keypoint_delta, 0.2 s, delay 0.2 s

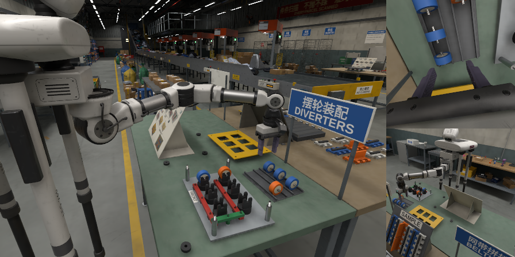R 313 420 811, -1 100 0, -93 -1 -36, 63. Base. Camera 534, 0 36 93, 100 1 0

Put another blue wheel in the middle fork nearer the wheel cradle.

R520534507502499503502500503 B500500500
